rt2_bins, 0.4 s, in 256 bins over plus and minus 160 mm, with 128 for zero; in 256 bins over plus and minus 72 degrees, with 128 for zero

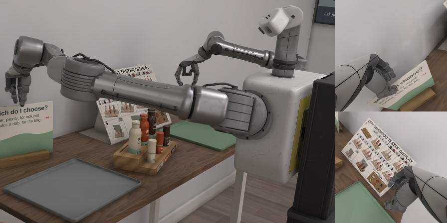R 648 -454 1052, 0 1 -100, 97 26 0, 38, tips 14 23 134, 25 77 135, 7 78 135, -11 43 71. L 856 292 1062, 7 -2 -100, -95 31 -7, 22, tips 15 -32 134, 26 -70 135, 7 -70 135, -11 -43 72. Base. Camera -375 1241 1497, 53 -80 -28, -82 -57 7

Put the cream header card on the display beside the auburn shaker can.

0 128 128 128 128 128 128 161 128 128 128 128 128 128 128 128 128 128 128 128 128 129 103 128 127 128 202 128 128 128 128 128 128 128 128 128 128 128 128 128 128 128
